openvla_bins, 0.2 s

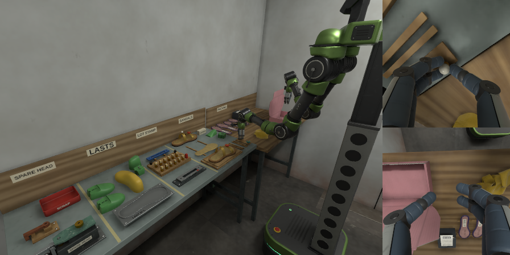R 859 -231 1688, 2 93 37, -65 29 -70, 32, tips 0 -25 145, 12 24 147, -12 24 147. L 397 81 1544, 1 93 38, -1 -38 93, 7, tips 0 13 145, 12 -12 146, -12 -11 146. Base. Camera 1504, -2 -93 -37

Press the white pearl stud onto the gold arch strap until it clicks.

128 128 128 128 128 128 65 128 128 128 128 128 128 128 128 128 128 124 127 128 128 128 0 128 128 128 128 128 128 128 128 128 128 128 128
